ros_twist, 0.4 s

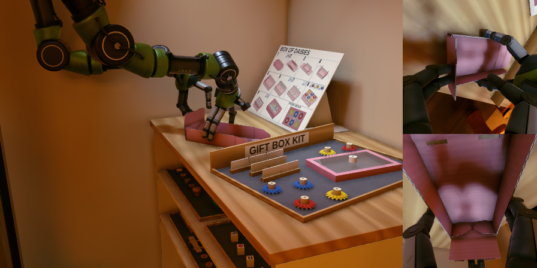R 612 -16 35, -17 22 -96, -79 -61 0, 122, tips 0 -71 146, 12 69 148, -12 67 148. L 564 42 91, 28 -37 -89, 55 -70 46, 60, tips 0 39 137, 12 -38 138, -12 -38 138. Base. Camera 174 -1280 413, 27 92 -28, 96 -29 -3

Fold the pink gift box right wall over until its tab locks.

right_twist: {linear: {x: 0.000, y: 0.000, z: 0.000}, angular: {x: 0.00, y: 0.00, z: 0.00}}
right_gripper: {position: 0.107}
right_thumb: {thumb_x: 0.000, thumb_y: 0.000, thumb_z: 0.000}
right_index: {index_x: 0.000, index_y: 0.000, index_z: 0.000}
right_middle: {middle_x: 0.000, middle_y: 0.000, middle_z: 0.000}
left_twist: {linear: {x: 0.000, y: 0.000, z: 0.001}, angular: {x: 0.00, y: 0.00, z: 0.00}}
left_gripper: {position: 0.059}
left_thumb: {thumb_x: 0.000, thumb_y: 0.000, thumb_z: 0.000}
left_index: {index_x: 0.000, index_y: 0.001, index_z: 0.003}
left_middle: {middle_x: 0.000, middle_y: 0.000, middle_z: 0.000}
cmd_vel: {linear: {x: 0.000, y: 0.000}, angular: {z: 0.000}}
